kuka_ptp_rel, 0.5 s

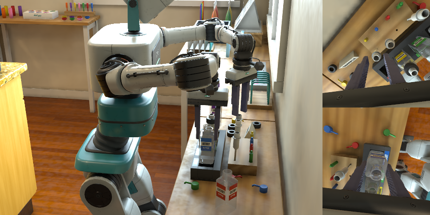R joints 110 37 -106 128 -79 78 2, 329 -120 153, 0 0 -100, -100 8 0, 49. L joints 93 25 -87 98 93 -94 -147, 444 73 167, 0 0 -100, -65 -76 0, 40. Torso joints 362. Base. Camera 350 -1473 815, -12 92 -38, 99 12 -2

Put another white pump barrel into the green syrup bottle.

R: PTP_REL {A1 -3.84, A2 -1.06, A3 -4.26, A4 0.24, A5 -6.52, A6 -3.85, A7 1.76}
R: GRIP(44.1)
L: PTP_REL {A1 -1.69, A2 0.29, A3 -0.68, A4 0.38, A5 -1.31, A6 1.41, A7 -0.01}
L: GRIP(14.1)
